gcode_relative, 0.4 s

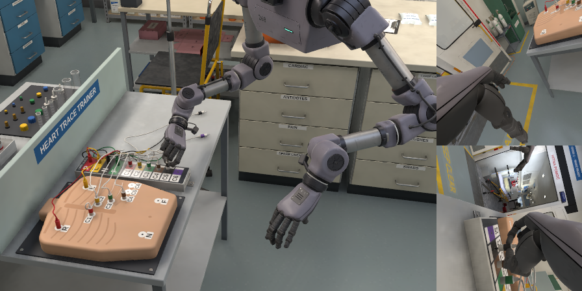R 409 -144 64, 68 8 -73, 20 94 29, 1, tips 13 34 108, 22 55 109, 5 45 63, -12 43 55, -28 40 51. L 329 383 140, 0 0 -100, -100 0 0, 96, tips 15 12 123, 26 -105 124, 5 -106 125, -16 -106 122, -40 -102 103. Base. Camera 1007 1070 1044, -46 -69 -56, -83 56 -1

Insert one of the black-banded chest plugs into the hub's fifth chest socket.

T1 G91 G1 X-1.3 Y-0.8 Z-6.6 A0.5 B-0.2 C0.0 S0.5
T1 M100 (thumb) 1.1 9.0 -5.0
T1 M100 (index) -1.0 -8.4 -5.9
T1 M100 (middle) 0.0 0.0 1.1
T1 M100 (little) -0.2 -0.1 1.1
